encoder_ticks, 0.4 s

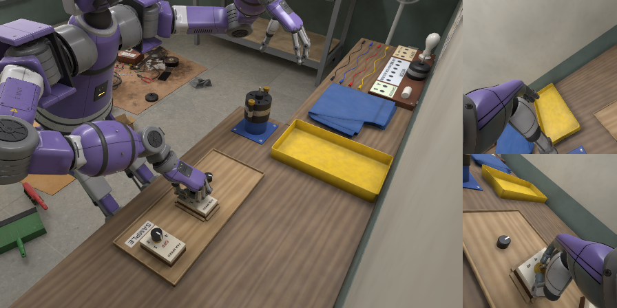R joints 125 49 -121 126 -144 52 -102, 467 -106 37, 0 0 -100, 93 37 0, 11, tips 17 28 106, 18 64 108, 6 44 74, -10 41 66. L joints 107 49 -35 108 64 -110 39, 525 251 340, 0 0 -100, -100 0 0, 96, tips 15 12 123, 21 -106 124, 4 -106 125, -13 -107 122. Torso joints 387. Base. Camera 840 -590 761, -35 65 -67, 86 51 5
3466,2602,674,3480,414,2636,893,11,17,28,106,18,64,108,6,44,74,-10,41,66,3266,2610,1653,3280,2780,794,2493,96,15,12,123,21,-106,124,4,-106,125,-13,-107,122,387,0,0,2048

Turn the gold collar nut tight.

3362,2458,798,3459,470,3077,1354,0,18,34,104,19,59,105,7,44,69,-10,41,61,3264,2611,1653,3280,2779,795,2493,96,15,12,123,21,-106,124,4,-106,125,-13,-107,122,388,0,0,2048
